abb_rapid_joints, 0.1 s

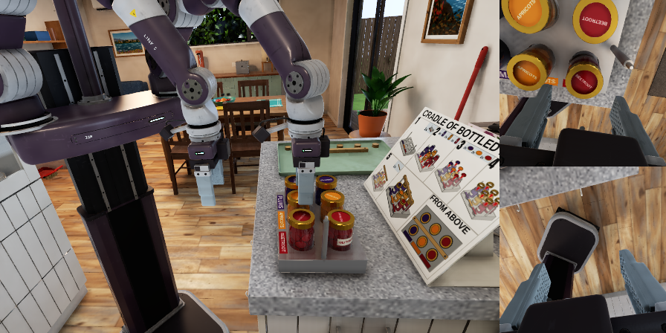R joints -38 23 47 77 0 31 0, 380 58 183, 1 1 -100, 60 -80 0, 80. L joints -2 43 26 69 0 41 40, 540 176 185, 1 0 -100, 61 -79 1, 68. Torso joints 948. Base. Camera 812 -250 480, -64 64 -43, 72 69 -6
T_ROB_R: MoveAbsJ [-37.6,23.0,47.3,77.5,0.3,31.4,0.2], vmax, fine, tool0;
T_ROB_R: g_MoveTo 80.5;
T_ROB_L: MoveAbsJ [-1.8,43.1,26.5,68.8,-0.1,41.0,39.6], vmax, fine, tool0;
T_ROB_L: g_MoveTo 67.6;
Set_torso [948.1];
Set_base [0.0,0.0,0.0];

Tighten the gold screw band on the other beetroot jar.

T_ROB_R: MoveAbsJ [-37.6,18.8,51.3,81.0,0.2,20.3,0.0], vmax, fine, tool0;
T_ROB_L: MoveAbsJ [-1.9,45.8,26.9,67.3,-0.1,39.4,39.7], vmax, fine, tool0;
Set_base [-0.1,-0.2,0.0];
